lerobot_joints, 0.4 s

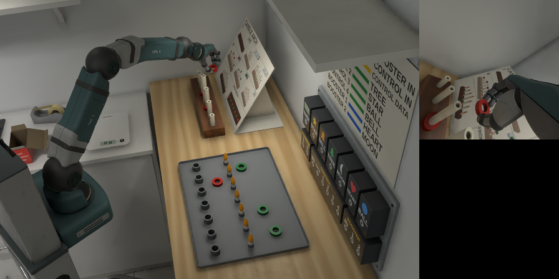R joints -9 37 77 12 -12, 788 128 172, 32 -7 -95, 91 32 28, 26, tips 15 25 124, 24 68 125, 6 65 124. Torso joints 568. Base. Camera -260 -1078 1131, 49 59 -64, 73 -68 -7
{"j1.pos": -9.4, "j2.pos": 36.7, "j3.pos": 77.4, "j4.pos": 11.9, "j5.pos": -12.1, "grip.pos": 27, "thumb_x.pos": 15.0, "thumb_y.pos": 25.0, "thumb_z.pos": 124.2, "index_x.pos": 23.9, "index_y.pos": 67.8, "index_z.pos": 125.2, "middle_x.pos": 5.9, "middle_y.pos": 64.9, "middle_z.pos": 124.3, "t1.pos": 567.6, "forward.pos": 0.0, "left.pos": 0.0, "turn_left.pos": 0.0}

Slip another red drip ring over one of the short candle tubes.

{"j1.pos": -16.1, "j2.pos": 44.5, "j3.pos": 67.2, "j4.pos": 11.3, "j5.pos": -11.5, "grip.pos": 12, "thumb_x.pos": 16.0, "thumb_y.pos": 34.8, "thumb_z.pos": 122.2, "index_x.pos": 22.9, "index_y.pos": 62.1, "index_z.pos": 124.0, "middle_x.pos": 5.9, "middle_y.pos": 62.0, "middle_z.pos": 123.5, "t1.pos": 567.6, "forward.pos": -0.2, "left.pos": 0.0, "turn_left.pos": 0.0}
